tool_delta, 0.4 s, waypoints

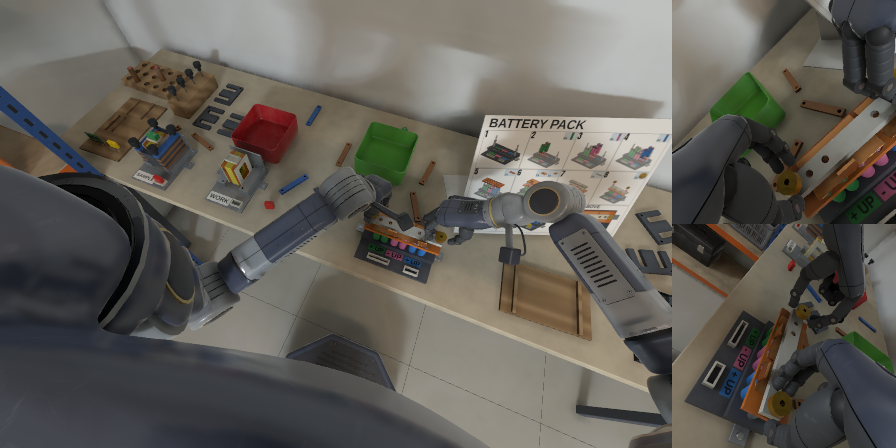R 242 607 288, 0 100 -1, -88 1 47, 30, tips 14 24 124, 24 69 125, 7 70 125, -9 40 65, -21 39 59. L 91 605 352, 1 100 -1, -54 0 -84, 30, tips 15 -24 124, 24 -69 125, 6 -69 125, -10 -40 65, -21 -39 59. Base. Head 22 62. Camera 1558, 0 88 47, 100 0 0

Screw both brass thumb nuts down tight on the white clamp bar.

R499502499499500428492t501504500i500497500m500496500r499500501l500500500 L499500502500499428491t500496500i500504500m500505500r500500500l500500500 B500500500 E500500
